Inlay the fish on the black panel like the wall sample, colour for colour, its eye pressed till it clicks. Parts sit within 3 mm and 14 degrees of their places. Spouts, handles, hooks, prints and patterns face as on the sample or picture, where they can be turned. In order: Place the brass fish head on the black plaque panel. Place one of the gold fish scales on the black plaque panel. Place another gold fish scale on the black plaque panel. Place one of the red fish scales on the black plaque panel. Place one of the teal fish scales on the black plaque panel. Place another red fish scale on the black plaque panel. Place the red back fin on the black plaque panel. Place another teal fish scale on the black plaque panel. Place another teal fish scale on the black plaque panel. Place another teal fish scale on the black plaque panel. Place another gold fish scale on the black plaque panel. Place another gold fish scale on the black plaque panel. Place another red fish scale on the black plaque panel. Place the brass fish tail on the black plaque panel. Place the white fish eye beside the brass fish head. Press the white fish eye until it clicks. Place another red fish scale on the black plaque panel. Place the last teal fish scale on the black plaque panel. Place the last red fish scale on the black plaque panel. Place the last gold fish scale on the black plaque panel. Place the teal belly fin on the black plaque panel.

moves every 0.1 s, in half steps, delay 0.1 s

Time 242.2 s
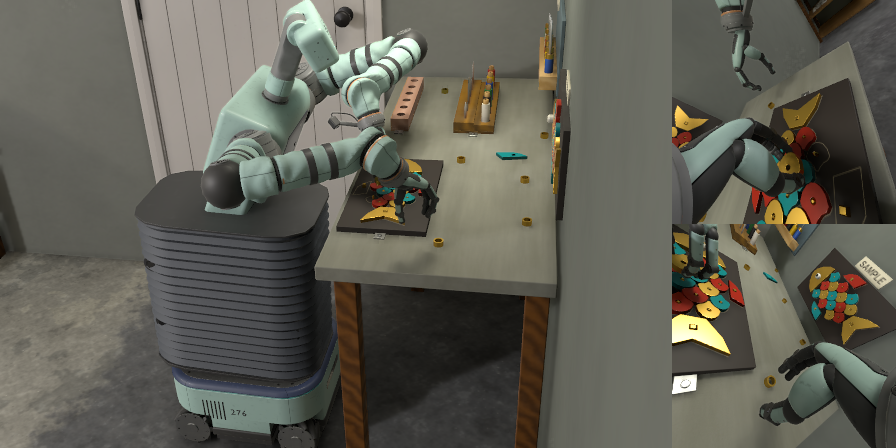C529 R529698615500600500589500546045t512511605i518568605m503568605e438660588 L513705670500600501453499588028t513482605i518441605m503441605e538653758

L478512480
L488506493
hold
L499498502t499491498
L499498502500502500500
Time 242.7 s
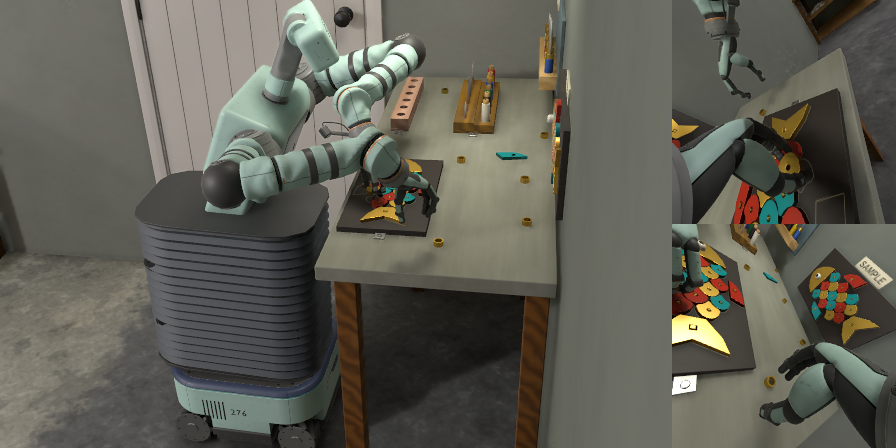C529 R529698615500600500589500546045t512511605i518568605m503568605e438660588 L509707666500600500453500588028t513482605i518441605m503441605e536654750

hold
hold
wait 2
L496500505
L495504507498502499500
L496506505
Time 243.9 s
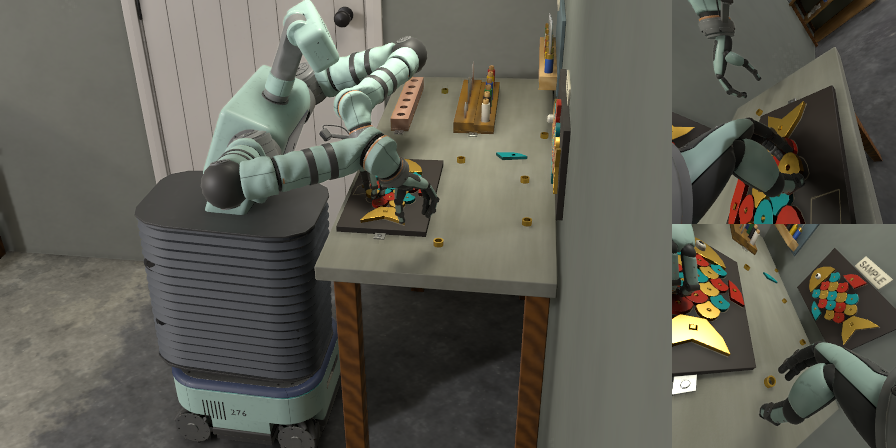C529 R529698615500600500589500546045t512511605i518568605m503568605e438660588 L508709666500600500455500589028t512482604i518441605m503440605e537656750

Lt500501500
Lt500502500i500498500m500498500
Lt500503500i500497500m500497500
Li500497500
Lm500498500
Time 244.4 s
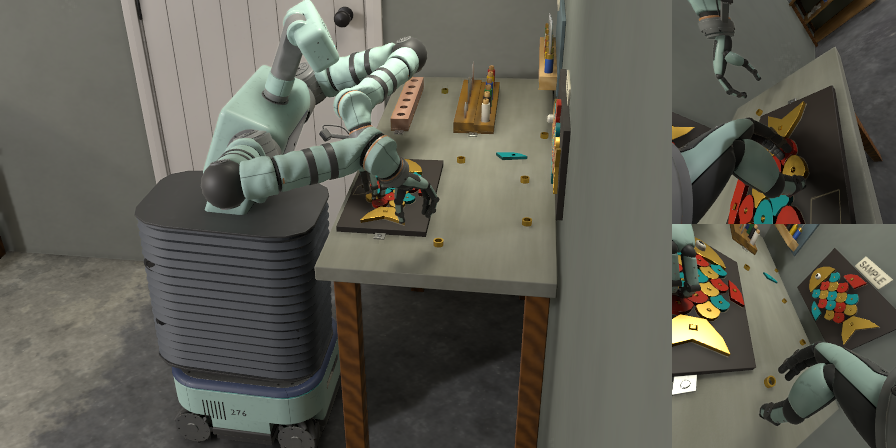C529 R529698615500600500589500546045t512511605i518568605m503568605e438660588 L508709666500600500455500589035t512485605i518438605m503437605e537656750

Li500499500
L499492504i500499500
L499486504
L505478510t501500500
L513470522500498500500t501502500i500498500m500498500
L525464540500496500500t500504500i500496500m500496500
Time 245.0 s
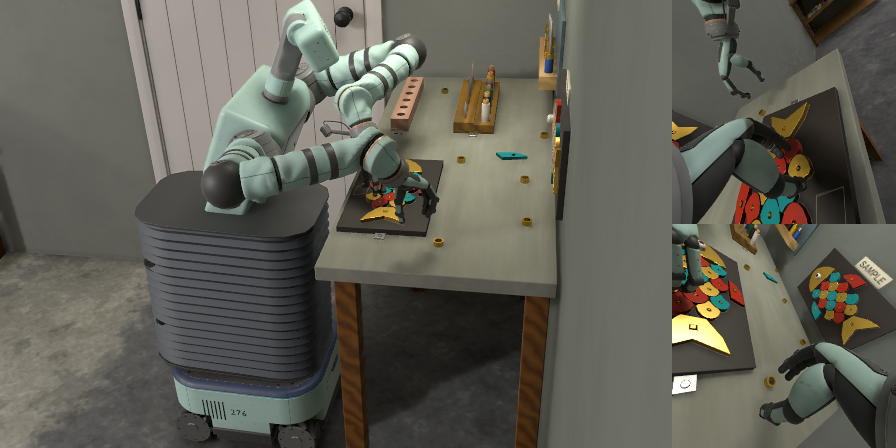C529 R529698615500600500589500546045t512511605i518568605m503568605e438660588 L509706667500600500455500589037t512486605i518436605m503436606e537655752

L538460556500496500500
L548464568500494500500
L554470577500494500500t500501500
L557480580500494500500
L557492580500492500500
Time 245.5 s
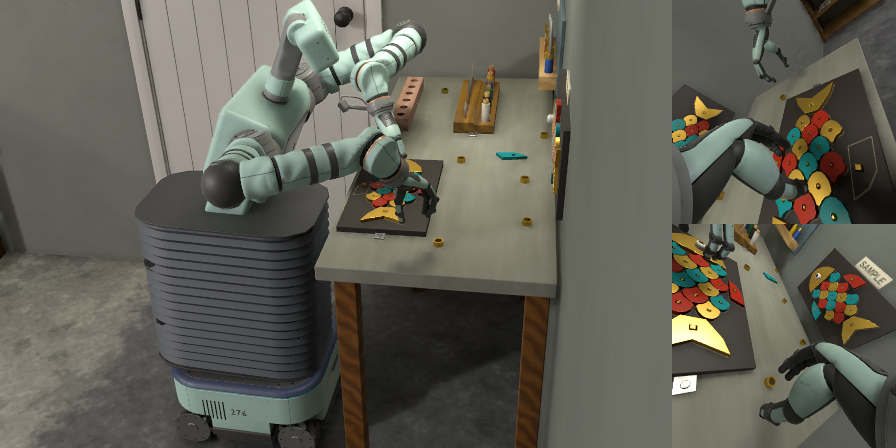C529 R529698615500600500589500546045t512511605i518568605m503568605e438660588 L522698684500600499451501587044t512489605i518432605m503432606e539652771

L557496580500492500500
L557498580503492499500
L557498580503492499500
L557496580500492500500
L558496581500492500500
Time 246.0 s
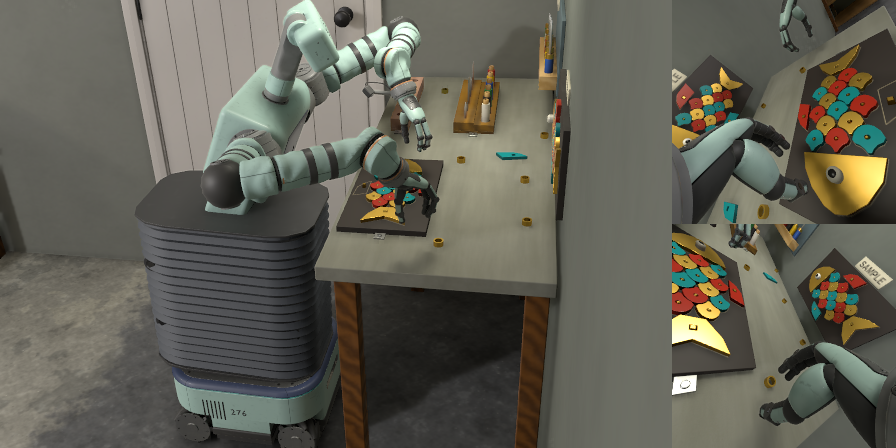C529 R529698615500600500589500546045t512511605i518568605m503568605e438660588 L538697706500600499444501583044t512489605i518432605m503432606e536656797

L557498580500494500500
L551498572502494501500
L542498562503494499500
L528496543501496498500
L516496526
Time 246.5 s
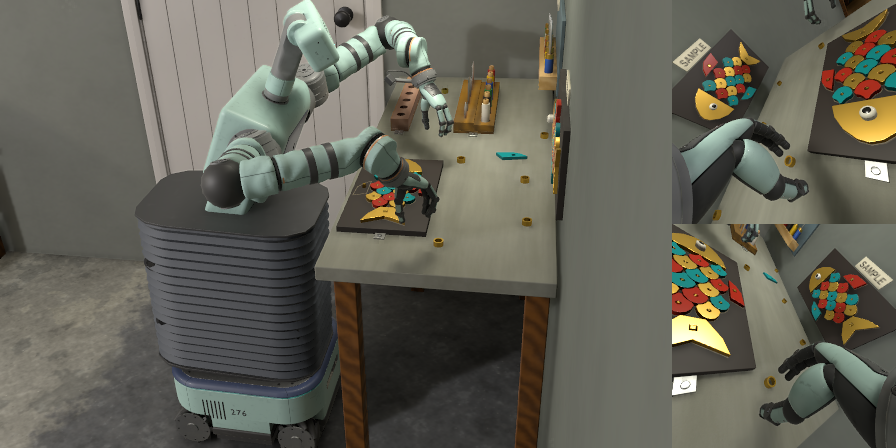C529 R529698616500600500589500546045t512511605i518568605m503568605e438660588 L552698725500600499440501580044t512489605i518432605m503432606e527661816

L508498512
hold
hold
hold
hold
L504498500500502500500t500498500i500501500m500501500
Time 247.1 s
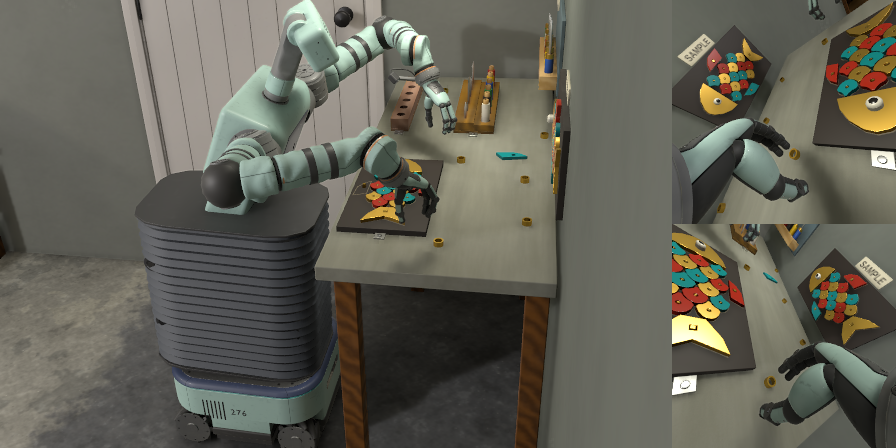C529 R529698616500600500589500546045t512511605i518568605m503568605e438660588 L554698727500600499440501580044t512489605i518432605m503432606e525661819

L516498498500506500500t501493500i499504500m500503500
L532502495500512500500t500498500i500501500m500501500
L545504494501518498500t500495499i500504499m500503499
L564506491502526494500t500501500i500501500m500501500
L578506488504530491500t500501500
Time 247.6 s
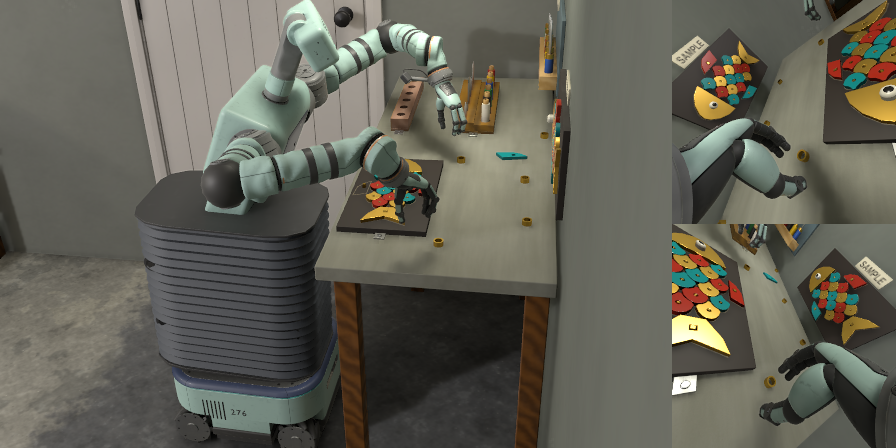C529 R529698616500600500589500546045t512511605i518568605m503568605e438660588 L565699726501600500452500588036t513484604i518436605m503435605e530665815

L583508485505532487500
L583508485505532487500
L582510487505532487500
L580514488503532486500
L568524490503528488500
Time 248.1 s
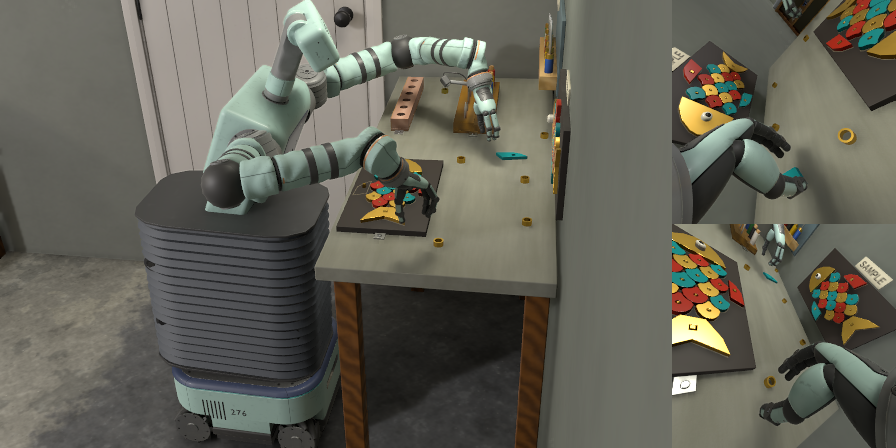C529 R529698615500600500589500546045t512511605i518568605m503568605e438660588 L586702722511599503478500598038t513486604i518436605m503435606e537671804

L554534493501522492500
L536528495500514496500
L520518497501508498500
hold
L499498502
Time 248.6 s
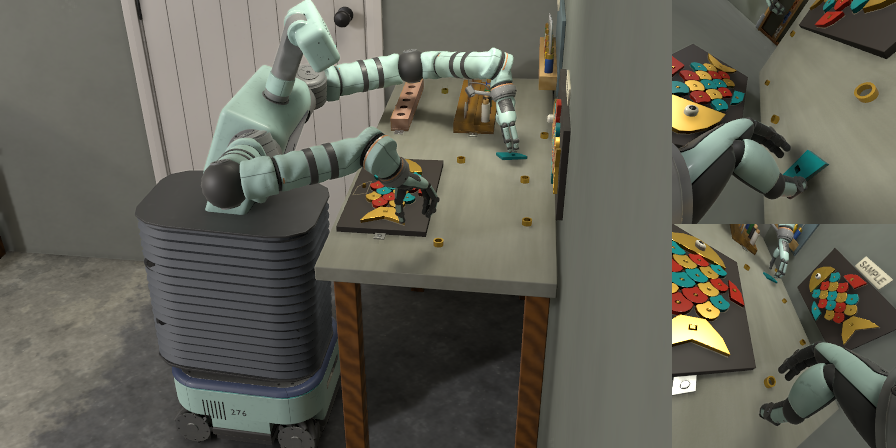C529 R529698615500600500589500546045t512511605i518568605m503568605e437660588 L598709720515599502493499600038t513486604i518436605m503435606e542678794

hold
hold
hold
L500508500498500499500
L501516498
L501520498
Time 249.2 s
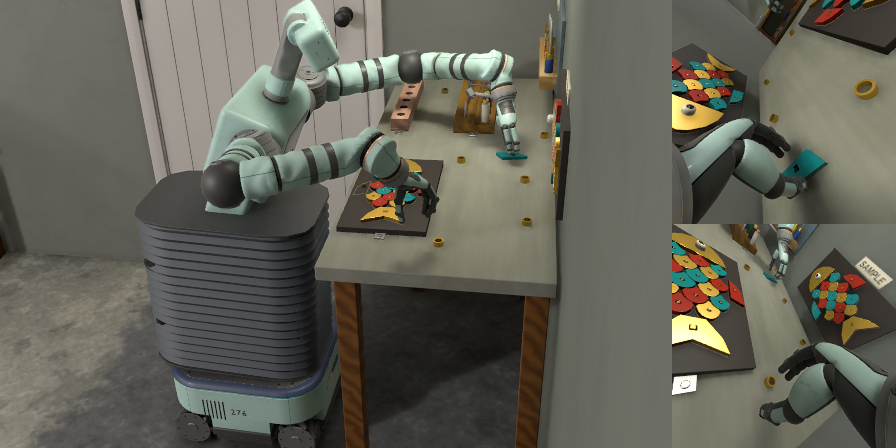C529 R529698615500600500589500546045t512511605i518568605m503568605e437660588 L598711720516599501493500600038t513486604i518436605m503435606e542679794

L502520501t500497500i500503500m500503500
L501516503t500495500i500505500m500506500
L499510502i500505500
L497504501t500496500i500505500m500506500
Lt500499500i500505500
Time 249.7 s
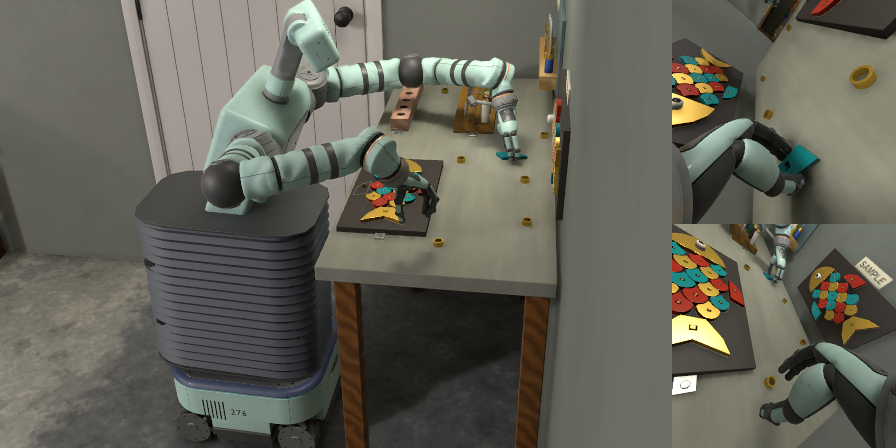C529 R529698615500600500589500546045t512511605i518568605m503568605e437660588 L599715719516599501493500600029t513482604i518440605m503440606e542682793

L499502502t500497499i500503499m500501499
Lt501492499i500504499m500502499
Lt501490498i500504499
Li500505499m500504499
Lt500492498i500506499m501505498
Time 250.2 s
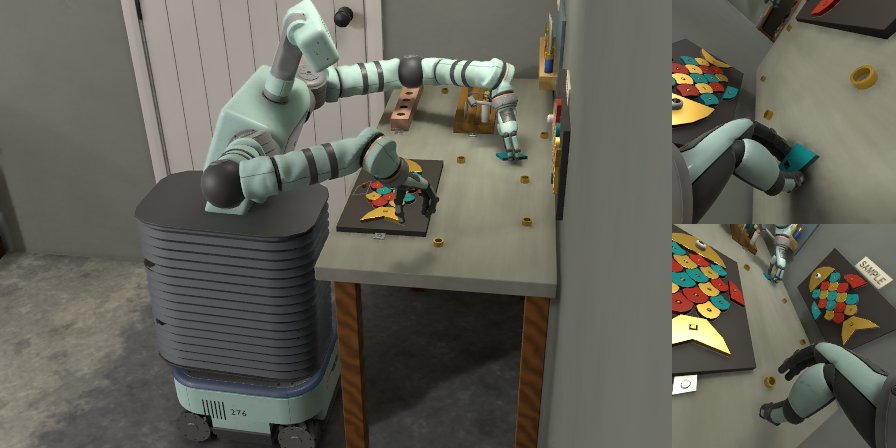C529 R529698615500600500589500546045t512511605i518568605m503568605e438660588 L599716719516599500493501600025t513479604i518442605m503441605e542682793

L499500504
L499494504
L499486504m500505499
L497474503
L496464500
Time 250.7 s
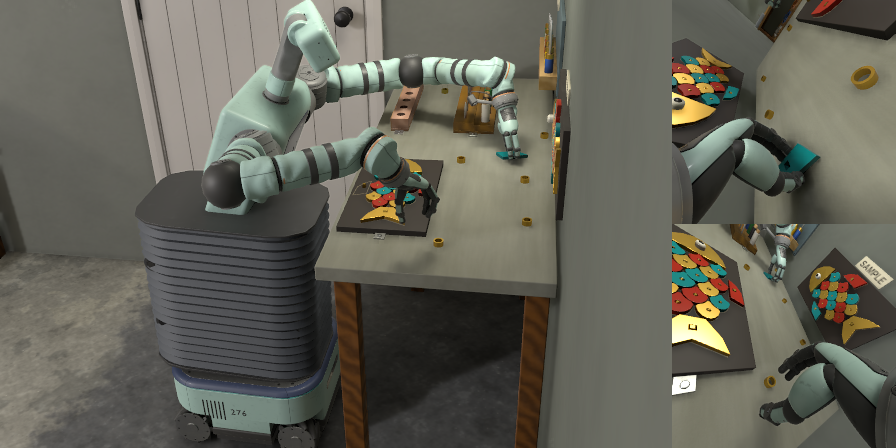C529 R529698615500600500589500546045t512511605i518568605m503568605e438660588 L599714719516599501493500600025t513480604i518443605m504442605e542682793

L493460495500496500500t499493499i500504499m500503499
L489462489500488500500t500492499m500504499
L484468476500480500500t500491498i500505499
L476480467500472500500e500476494
L474502462498468499500e500482494
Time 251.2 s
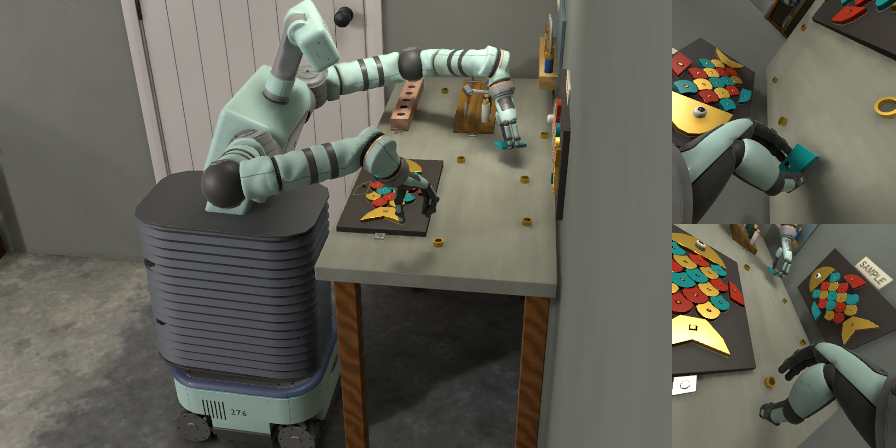C529 R529698616500600500589500546045t512511605i518568605m503568605e437660588 L597706715515599503482500598025t513480604i518443605m503442605e542677792

L475520464498468499500
L481520473500476500500
L487514484500486500500
L494506493498494499500
hold
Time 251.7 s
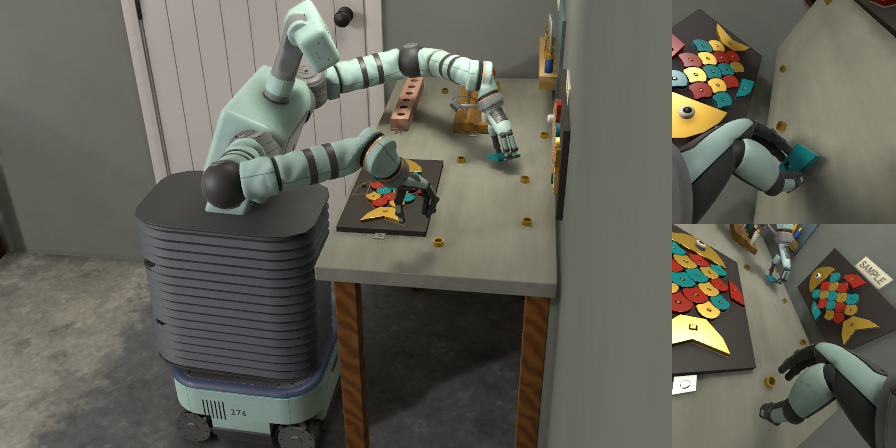C529 R529698615500600500589500546045t512511605i518568605m503568605e437660588 L592710708515599506461500592025t513480604i518443605m503442606e542673791

hold
L497496503
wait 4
L500502504500508500500
L502510505500516500500
L501512503
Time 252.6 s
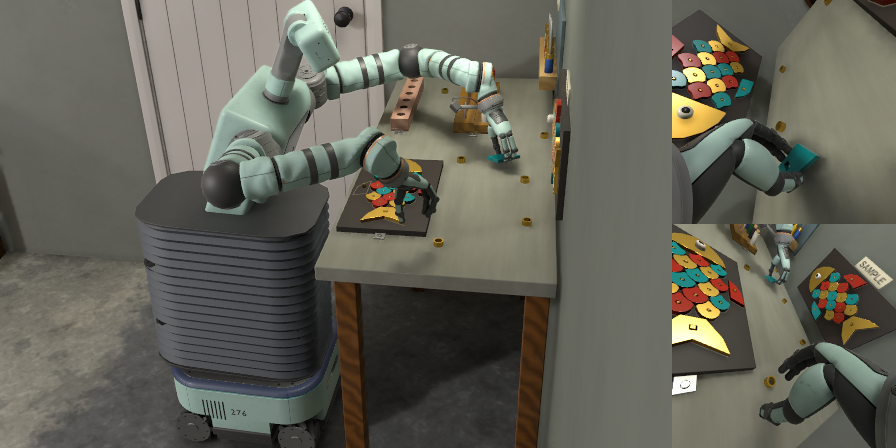C529 R529698615500600500589500546045t512511605i518568605m503568605e437660588 L592711708515599505463501593025t513480604i518443605m503442606e542674791

L497510501500504500500
L497510501
L497508501
hold
L497500503t500494499i500504499m500503499
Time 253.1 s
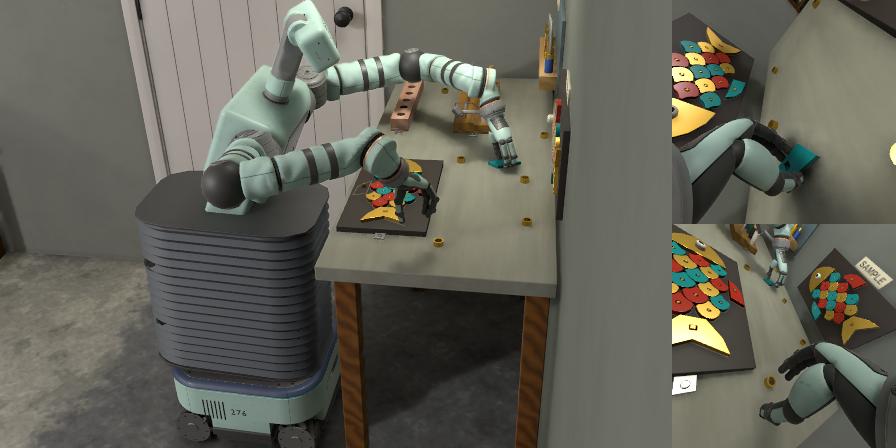C529 R529698615500600500589500546045t512511605i518568605m503568605e437660588 L593715708515599505468501595025t513480604i518443605m503442606e542677791

Lt500498500i500501500m500501500
L499498502t500501500i500499500m500499500
Lt500501500i500498500
Lt500501500i500498500m500498500
Lt500502500i500497500m500497500
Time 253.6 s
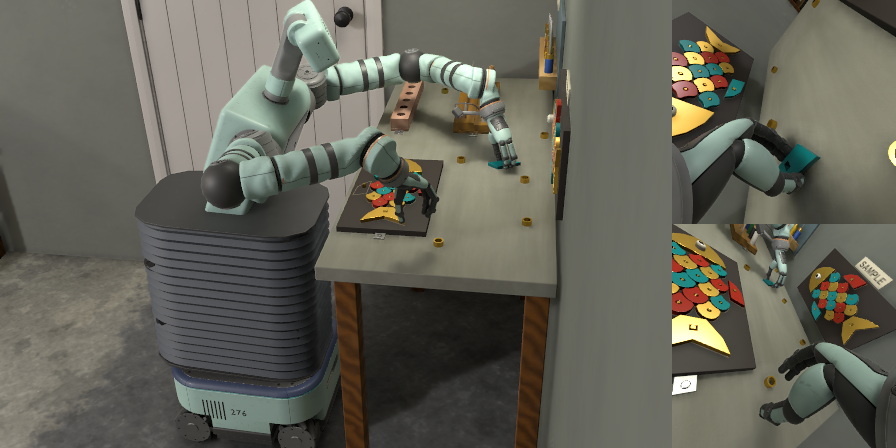C529 R529698615500600500589500546045t512511605i518568605m503568605e437660588 L593715708515599504468501595027t513482605i518442605m503441606e542678791

Lt500503500i500496500m500497500
Lt500502500
Li500497500
hold
L497496501
L497492501t500499500i500498501
L497486501m500499500
L499476504i500501500
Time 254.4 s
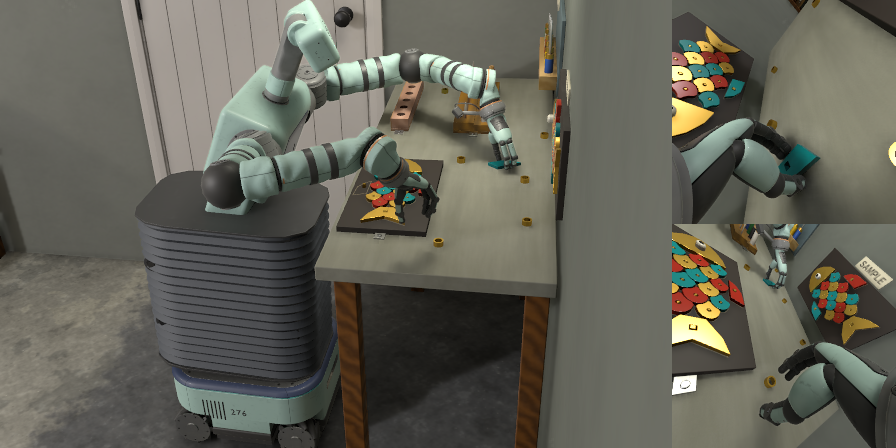C529 R529698615500600500589500546045t512511605i518568605m503568605e438660588 L593715708515599505468501595034t513484604i518437605m503438606e542677791

L499470504499498502500t500501500i500501500
L497474501497496512500t500501500
L499482502494492521500t500503500i500498500m500498500
L499490502492490520500
L499496504495490513500
